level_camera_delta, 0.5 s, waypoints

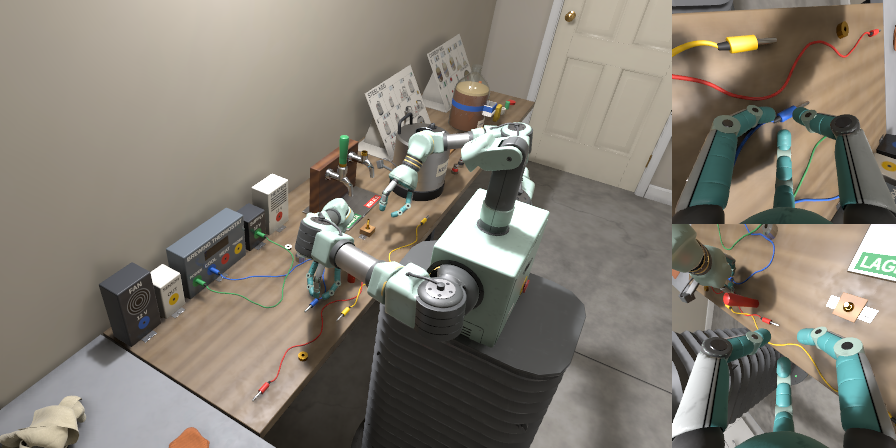R 207 962 1391, -45 76 -46, 53 65 54, 36, tips 0 -26 147, 23 13 147, -23 13 147. L -2 1075 1113, -20 77 -61, -24 -64 -73, 24, tips 0 20 146, 17 -10 147, -18 -10 147. Base. Camera 1105, 3 59 80, 100 -5 0

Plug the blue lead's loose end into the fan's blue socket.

R501501501500500500499t500500500i500500501m500500501 L498516494500500500500t500500500i500500501m500500500 B500500500
